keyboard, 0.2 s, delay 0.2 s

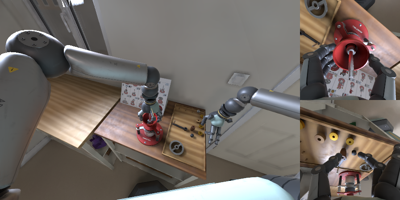R 363 602 335, -25 97 1, 3 1 -100, 40, tips 0 -30 145, 23 102 129, 0 28 147, -23 102 129. L 2 509 349, 1 100 1, -99 1 -12, 85, tips 0 55 145, 23 -43 147, 0 -48 147, -23 -43 147. Base. Camera 698, 0 71 70, 100 0 0

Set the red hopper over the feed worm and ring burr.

L> a1 w1 x15 thumb 0 -2 -1 ring 0 0 -1
